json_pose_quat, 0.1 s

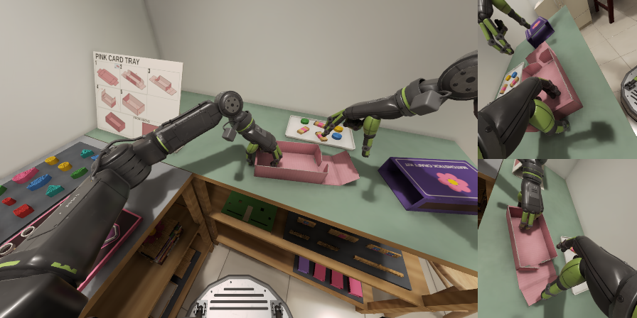R 447 -293 928, 0 1 -100, 80 60 1, 96, tips 15 -10 124, 23 103 125, 6 103 125, -10 40 67, -22 39 59. L 471 -76 816, -2 -1 -100, 13 99 -2, 57, tips 15 -11 124, 24 -83 125, 6 -84 125, -10 -40 66, -21 -39 60. Base. Head 0 45. Camera 102 0 1204, 71 0 -71, 0 -100 0
{"right": {"position": [0.447, -0.293, 0.928], "rotation": [0.000, 0.449, 0.894, 0.004], "gripper": 0.096, "thumb": [0.015, -0.010, 0.124], "index": [0.023, 0.103, 0.125], "middle": [0.006, 0.103, 0.125], "ring": [-0.010, 0.040, 0.067], "little": [-0.022, 0.039, 0.059]}, "left": {"position": [0.471, -0.076, 0.816], "rotation": [0.011, -0.065, -0.998, 0.008], "gripper": 0.057, "thumb": [0.015, -0.011, 0.124], "index": [0.024, -0.083, 0.125], "middle": [0.006, -0.084, 0.125], "ring": [-0.010, -0.040, 0.066], "little": [-0.021, -0.039, 0.060]}, "base": [0.000, 0.000, 0.000], "head": [0.000, 0.784]}

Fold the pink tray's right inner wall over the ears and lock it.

{"right": {"position": [0.449, -0.303, 0.928], "rotation": [0.002, 0.386, 0.923, 0.010], "gripper": 0.089, "thumb": [0.015, -0.002, 0.126], "index": [0.023, 0.097, 0.126], "middle": [0.006, 0.099, 0.125], "ring": [-0.010, 0.040, 0.064], "little": [-0.021, 0.039, 0.057]}, "left": {"position": [0.470, -0.077, 0.808], "rotation": [0.016, -0.066, -0.998, -0.002], "gripper": 0.063, "middle": [0.007, -0.096, 0.127], "little": [-0.021, -0.039, 0.059]}}
